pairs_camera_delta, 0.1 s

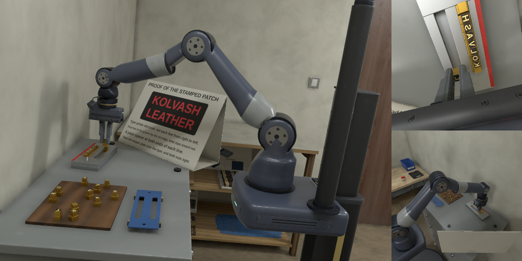R -326 33 1258, -12 97 23, -99 -13 4, 11. Base. Camera 1379, 11 -97 -23

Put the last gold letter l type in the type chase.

position x=-1 y=+1 z=-2 grip=-4 | base forward=+0 left=+0 turn_left=+0.0
